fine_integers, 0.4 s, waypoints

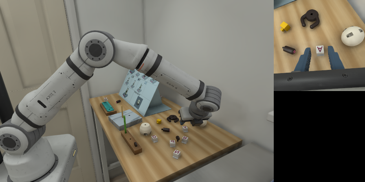R 691 66 58, 2 66 -75, 100 -3 -1, 36. Camera 408 -517 430, 11 94 -33, 99 -13 -5
69088,6643,5776,-18402,-17711,-6790,3609

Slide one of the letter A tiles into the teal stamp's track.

69159,8344,2508,-18401,-17728,-6801,3609
